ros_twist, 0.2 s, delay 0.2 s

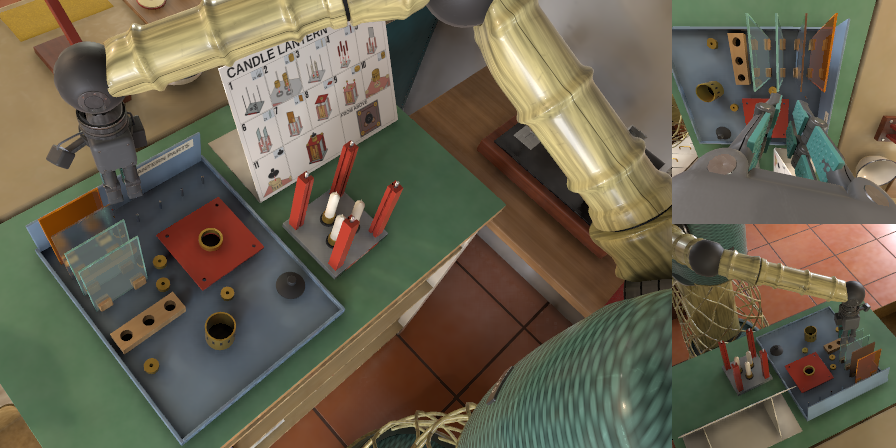R 838 95 252, -2 0 -100, 89 -45 -2, 19. Base. Camera 356 394 1056, 19 -50 -85, -79 -59 17

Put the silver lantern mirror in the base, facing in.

twist: {linear: {x: 0.067, y: 0.096, z: -0.069}, angular: {x: 0.02, y: 0.03, z: 0.47}}
gripper: {position: 0.016}
cmd_vel: {linear: {x: 0.000, y: 0.000}, angular: {z: 0.00}}
